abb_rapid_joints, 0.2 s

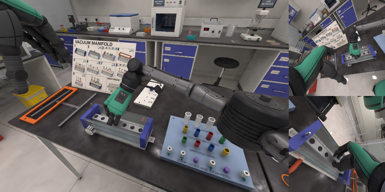R joints 91 0 -79 56 117 -86 -117, 481 150 889, 12 37 -92, -96 27 -2, 14, tips 15 32 125, 24 60 126, 6 60 125, -10 43 56, -22 42 51. L joints 122 70 -59 131 96 -105 61, 368 211 1159, 1 0 -100, -100 0 -1, 96, tips 15 12 123, 21 -106 124, 4 -106 125, -13 -107 122, -28 -104 102. Torso joints 197. Base. Head 5 27. Camera 173 8 1256, 79 7 -61, 8 -100 -1
T_ROB_R: MoveAbsJ [90.7,-0.4,-79.5,56.2,117.0,-86.4,-116.9], vmax, fine, tool0;
T_ROB_R: g_MoveTo 13.6;
T_ROB_R: Set_thumb [15.1,31.8,124.8];
T_ROB_R: Set_index [23.6,60.5,125.5];
T_ROB_R: Set_middle [5.8,60.4,125.2];
T_ROB_R: Set_ring [-10.1,43.2,55.8];
T_ROB_R: Set_little [-22.1,41.5,50.5];
T_ROB_L: MoveAbsJ [122.0,69.6,-59.0,130.9,96.1,-105.5,60.7], vmax, fine, tool0;
T_ROB_L: g_MoveTo 96.0;
T_ROB_L: Set_thumb [15.1,12.0,123.1];
T_ROB_L: Set_index [21.1,-105.7,124.2];
T_ROB_L: Set_middle [4.0,-106.2,125.3];
T_ROB_L: Set_ring [-12.5,-106.9,121.5];
T_ROB_L: Set_little [-28.1,-104.4,102.2];
Set_torso [196.5];
Set_base [0.0,0.0,0.0];
Set_head [4.6,27.4];

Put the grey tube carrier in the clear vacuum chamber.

T_ROB_R: g_MoveTo 21.3;
T_ROB_R: Set_thumb [15.0,26.8,124.8];
T_ROB_R: Set_index [23.6,65.5,125.5];
T_ROB_R: Set_middle [5.8,64.4,125.2];
T_ROB_R: Set_ring [-10.1,41.2,58.8];
T_ROB_R: Set_little [-22.1,40.5,53.5];
